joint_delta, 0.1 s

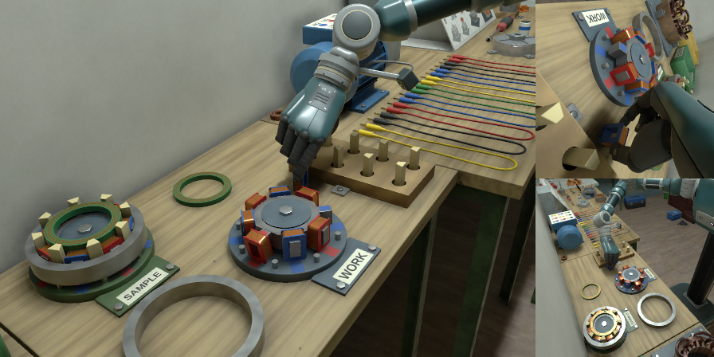R joints 90 53 -106 94 123 -45 -87, 552 -123 39, 33 8 -94, -24 97 0, 13, tips 15 26 124, 15 65 125, 7 44 72, -10 40 64, -21 39 58. Torso joints 603. Base. Camera 180 420 418, 54 -66 -51, -79 -60 -6

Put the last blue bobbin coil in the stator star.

R511501495503504498502487t502520494i503480493m500500497r500500497l501501498 T503 B500500500
